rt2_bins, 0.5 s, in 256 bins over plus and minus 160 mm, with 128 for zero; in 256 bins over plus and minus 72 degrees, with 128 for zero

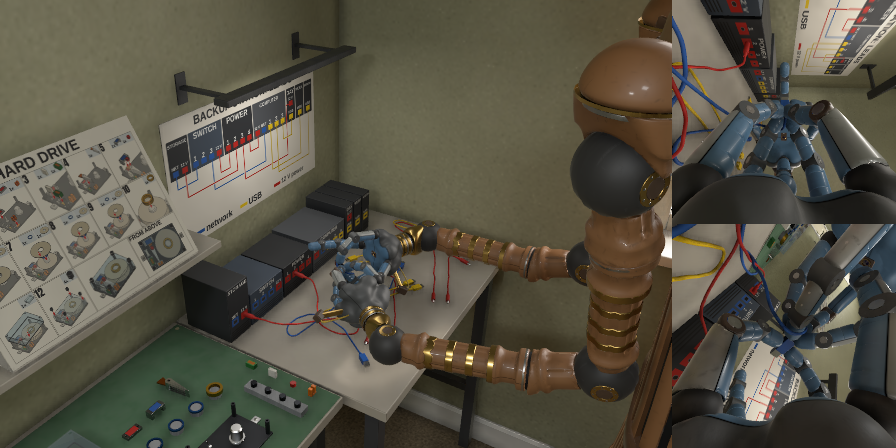R 690 -14 135, 45 89 0, 0 0 100, 11, tips 0 -15 162, 116 0 176, -2 16 162, -115 0 177. L 662 -2 133, 76 -65 0, 47 54 69, 1, tips 0 10 177, 11 0 177, 0 -11 178, -12 0 179. Base. Camera -10 1139 1011, 45 -74 -49, -85 -52 0

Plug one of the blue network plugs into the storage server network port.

0 128 128 128 128 128 128 217 128 120 128 144 128 119 129 136 128 112 128 119 128 128 128 128 128 128 255 128 130 129 130 128 130 128 125 130 126 128 130 128 128 128
